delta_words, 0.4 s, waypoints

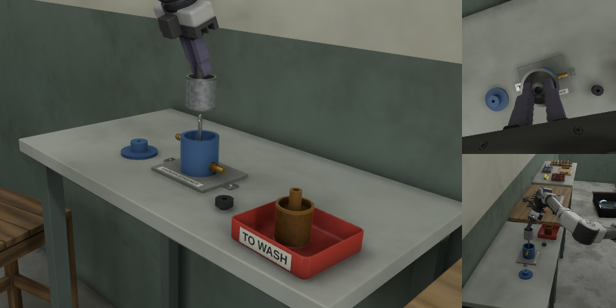R -49 173 943, 28 93 25, 66 0 -75, 16. Camera 1241, 1 34 94, 100 -4 0

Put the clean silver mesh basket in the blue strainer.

R left 1 down 56 near 1 tipaway 0 close 16
